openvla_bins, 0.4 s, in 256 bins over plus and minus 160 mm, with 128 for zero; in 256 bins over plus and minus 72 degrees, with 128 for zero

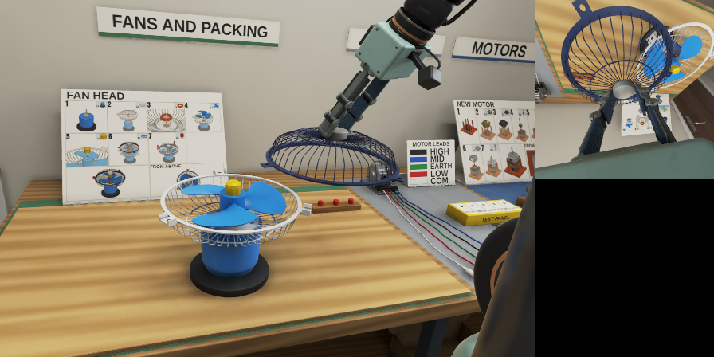R 128 -100 689, -43 63 65, -71 21 -67, 44. Base. Camera 447, 7 -93 -36

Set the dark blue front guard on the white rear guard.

55 132 104 130 108 120 64 128 128 128
